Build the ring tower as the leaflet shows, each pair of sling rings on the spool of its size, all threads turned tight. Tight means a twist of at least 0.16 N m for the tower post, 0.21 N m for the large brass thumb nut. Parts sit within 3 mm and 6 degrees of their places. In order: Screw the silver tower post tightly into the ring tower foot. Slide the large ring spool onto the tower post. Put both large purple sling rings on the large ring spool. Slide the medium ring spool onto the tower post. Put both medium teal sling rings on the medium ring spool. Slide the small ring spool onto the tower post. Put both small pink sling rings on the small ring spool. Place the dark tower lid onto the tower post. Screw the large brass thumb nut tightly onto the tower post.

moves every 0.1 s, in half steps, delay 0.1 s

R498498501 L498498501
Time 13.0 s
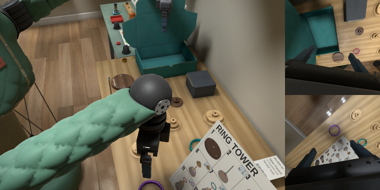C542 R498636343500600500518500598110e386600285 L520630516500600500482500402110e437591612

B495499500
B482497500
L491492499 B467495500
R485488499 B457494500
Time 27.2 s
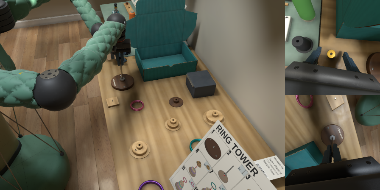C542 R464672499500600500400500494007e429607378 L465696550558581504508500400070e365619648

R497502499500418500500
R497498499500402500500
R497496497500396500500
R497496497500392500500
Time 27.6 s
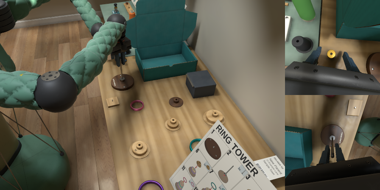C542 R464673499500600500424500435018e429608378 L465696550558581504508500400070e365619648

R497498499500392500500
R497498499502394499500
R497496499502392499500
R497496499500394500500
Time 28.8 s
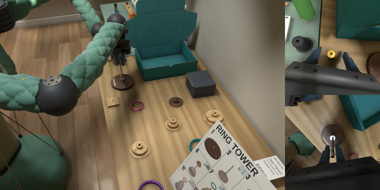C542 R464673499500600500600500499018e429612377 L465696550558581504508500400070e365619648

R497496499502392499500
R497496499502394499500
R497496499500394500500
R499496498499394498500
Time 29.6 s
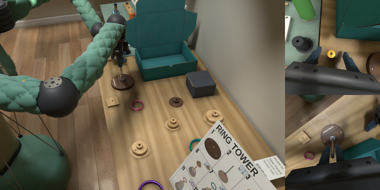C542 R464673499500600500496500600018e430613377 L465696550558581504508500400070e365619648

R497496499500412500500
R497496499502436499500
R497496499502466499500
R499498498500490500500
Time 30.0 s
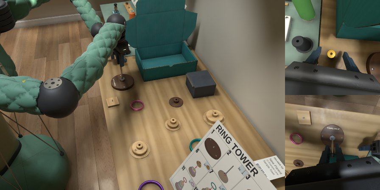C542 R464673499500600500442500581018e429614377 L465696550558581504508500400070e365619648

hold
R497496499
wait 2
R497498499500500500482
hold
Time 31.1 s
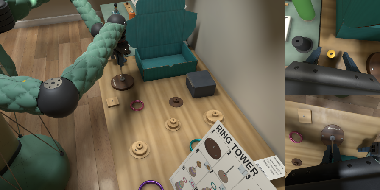C542 R464673499500600500441500580008e430614377 L465696550558581504508500400070e365619648

R497496499500540500500
R497496499500568500500e501496510
R497496499500592500500
R497496499500602500500
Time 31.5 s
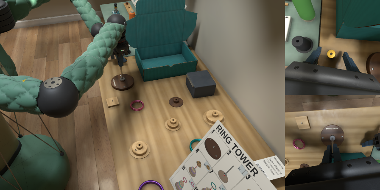C542 R464673499500600500466500594008e429613377 L465696550558581504508500400070e365619648

R497496497500606500500
R497496497500606500500
R497496499500606500500
R497496499500606500500
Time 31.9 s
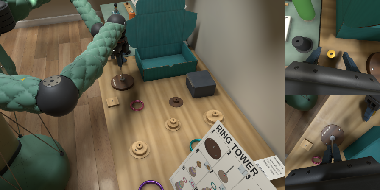C542 R464673499500600500543500590008e429612377 L465696550558581504508500400070e365619648

R497496499500606500500
R497496497500606500500
R497496497500604500500
R497496497500606500500
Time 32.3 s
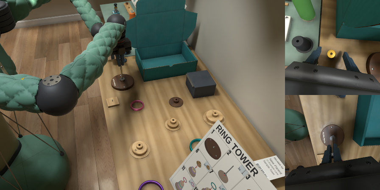C542 R464673499500600500595500532008e429611377 L465696550558581504508500400070e365619648

R497496497500608500500
R497496497500608500500
R497496497500608500500
R497496497500608500500
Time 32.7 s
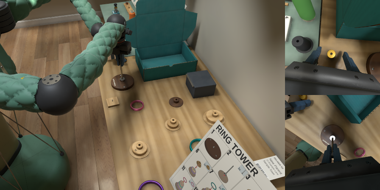C542 R464673499500600500589500454008e429611377 L465696550558581504508500400070e365619648

R497496497500608500500
R497496497501608502500
R497496499501608502500
R497496497500606500500
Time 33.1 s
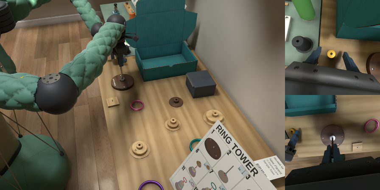C542 R464673499500600500527500404008e429610377 L465696550558581504508500400070e365619648

R495496498500606500500
R497496499501608502500
R497496499501606502500
R495496498501606502500
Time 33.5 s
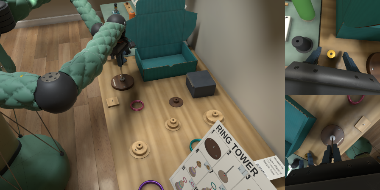C542 R464673499500600500449500414008e429609377 L465696550558581504508500400070e365619648

R497498499501608502500
R497498499501596502500
R497496499500576500500
R497496499500550500500
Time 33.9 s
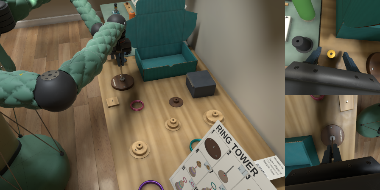C542 R464673499500600500404500474008e429608378 L465696550558581504508500400070e365619648

R497496499500522500500
hold
hold
R497496499500474500511
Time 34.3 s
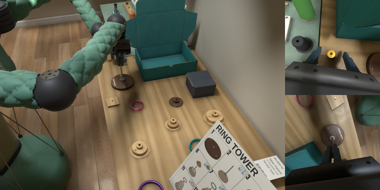C542 R464673499500600500400500496008e429607378 L465696550558581504508500400070e365619648

R497496499500444500500
R497496499500420500500
R497498499500402500500
R497498497500396500500
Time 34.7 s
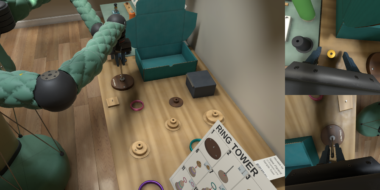C542 R464673499500600500408500460019e429608378 L465696550558581504508500400070e365619648

R497498497500394500500
R497498499500396500500
R497496499500396500500
R497496499502394499500
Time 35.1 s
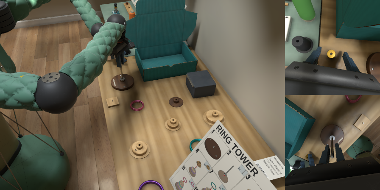C542 R464674499500600500463499407019e429610378 L465696550558581504508500400070e365619648

R497496499502396499500
R497496499500394500500
R497496499500396500500
R497498499500394500500
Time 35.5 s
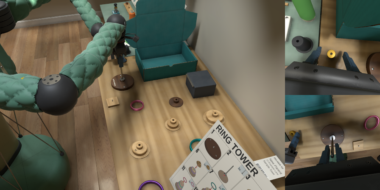C542 R464673499500600500540500408019e429611377 L465696550558581504508500400070e365619648

R499498498500396500500
R497496499502394499500
R497496499502394499500
R497498499500394500500e502502512
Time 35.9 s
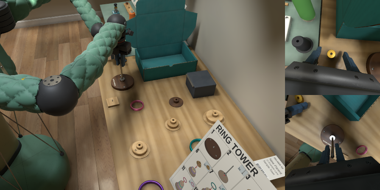C542 R464673499500600500593500464019e429612377 L465696550558581504508500400070e365619648

R497498499500396500500
R497496499500394500500
R497498499500394500500
R497496499500394500500
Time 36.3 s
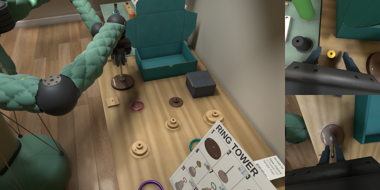C542 R464673499500600500591500542019e429612377 L465696550558581504508500400070e365619648

R497496497500394500500
R497498497502396499500
R497498499502394499500
R499496498500396500500
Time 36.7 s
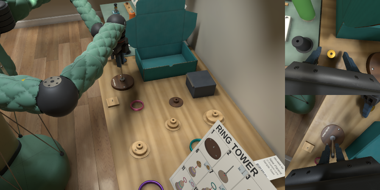C542 R464673499500600500533500594019e429613377 L465696550558581504508500400070e365619648

R499496498500398500500
R497496499500412500500
R497496499499438498500
R497496499499464498500
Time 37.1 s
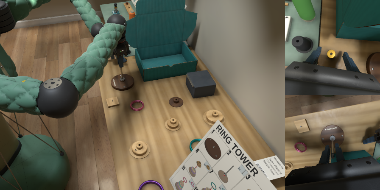C542 R464674499499600500462500592019e429614377 L465696550558581504508500400070e365619648

hold
hold
R497496499500502500482
hold
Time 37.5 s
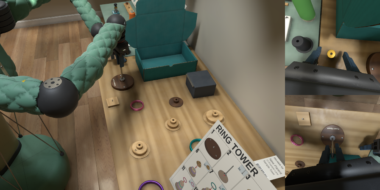C542 R464673499500600500447500585019e429613377 L465696550558581504508500400070e365619648

hold
hold
R497498499500504500500
R497498499500526500500
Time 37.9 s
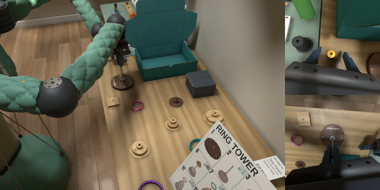C542 R464673499500600500448500585007e429613377 L465696550558581504508500400070e365619648

R497498499500552500500
R497498499500578500500
R497498499500596500500
R499498498500604500500
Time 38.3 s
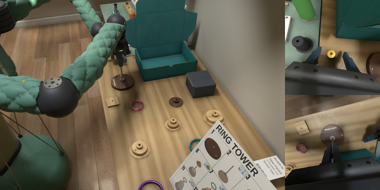C542 R464673499500600500482500598007e429613377 L465696550558581504508500400070e365619648

R499498498500604500500
R499498498500604500500e502496512
R499498498500604500500
R497498497500608500500
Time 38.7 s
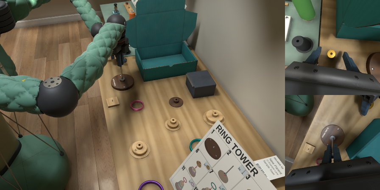C542 R464673499500600500556500583007e429612377 L465696550558581504508500400070e365619648

R497498497500608500500
R497498497500604500500
R497498497500604500500
R497498497500606500500
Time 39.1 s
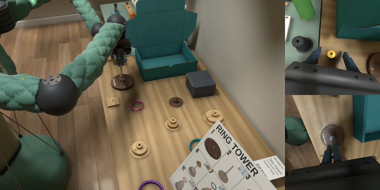C542 R464673499500600500599500517007e429611377 L465696550558581504508500400070e365619648

R497498497500606500500
R497498497500604500500
R497498497500606500500
R497498497500604500500
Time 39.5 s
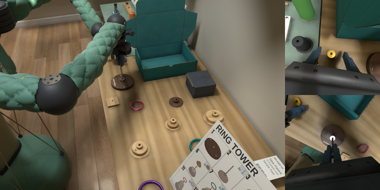C542 R464673499500600500581500441007e429611377 L465696550558581504508500400070e365619648

R495498498500606500500
R495498498500606500500
R495498498500604500500
R495498498501606502500
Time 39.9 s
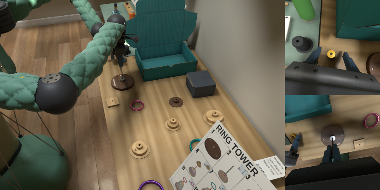C542 R464674499500600500515500401007e429610377 L465696550558581504508500400070e365619648

R495498498501606502500
R495498498500604500500
R496498499501606502500
R496498499501606502500
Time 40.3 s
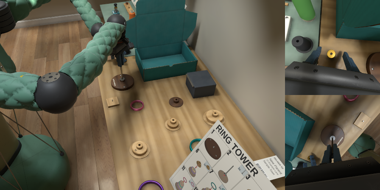C542 R464674499500600500441500420007e429609377 L465696550558581504508500400070e365619648

R496498499500602500500
R496498499500586500500
R496498499501564502500
R496498499500534500500
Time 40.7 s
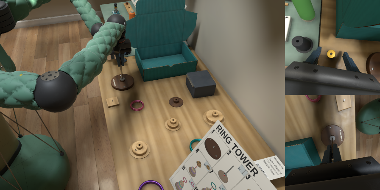C542 R464674499500600500402500481007e429608378 L465696550558581504508500400070e365619648

R496498499500512500500
hold
hold
R497496499500500500500
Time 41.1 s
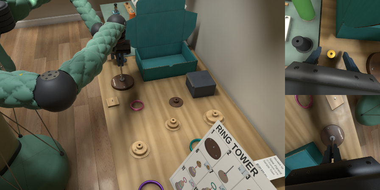C542 R464674499500600500400500497007e429608378 L465696550558581504508500400070e365619648

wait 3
R497498499500472500511
R496498499500444500500
R497498499500422500500
R497498499500406500500
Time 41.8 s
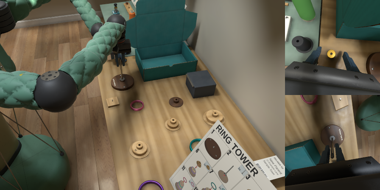C542 R464674499500600500403500477018e429608378 L465696550558581504508500400070e365619648

R497498499500400500500
R497496499500396500500
R499496498500398500500
R499496498502398499500
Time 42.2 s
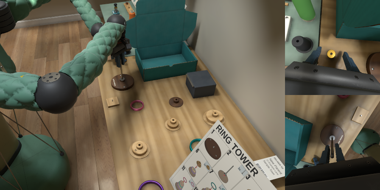C542 R464674499500600500444500417018e429610378 L465696550558581504508500400070e365619648

R497496499502398499500
R497496499500396500500
R497496499500398500500
R497498499500398500500
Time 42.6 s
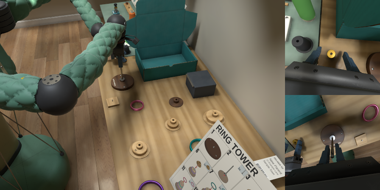C542 R464674499500600500518500402018e429611377 L465696550558581504508500400070e365619648

R497498499500398500500
R497496499502398499500
R497496499502396499500
R497498497500398500500
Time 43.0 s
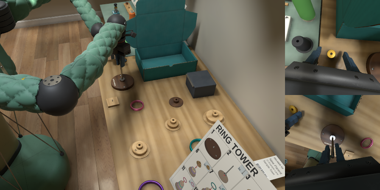C542 R464674499500600500582500442018e429612377 L465696550558581504508500400070e365619648

R497498499500398500500
R497498499500400500500
R497496499500396500500
R497496499500396500500
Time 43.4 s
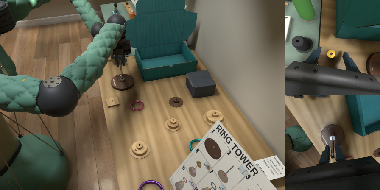C542 R464674499500600500599500515018e429613377 L465696550558581504508500400070e365619648

R497496499502398499500
R497498499502398499500
R499496498500396500500
R499496498500398500500
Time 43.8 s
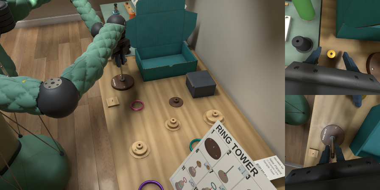C542 R464674499500600500560500580018e429614377 L465696550558581504508500400070e365619648

R497496499500400500500
R497498499500400500500
R497496499502418499500
R497496499502438499500
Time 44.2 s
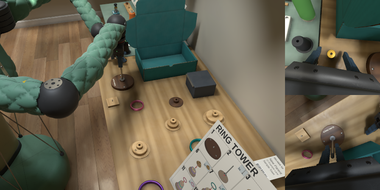C542 R464674499500600500488500599018e430614377 L465696550558581504508500400070e365619648

R497496499499466498500
hold
hold
hold
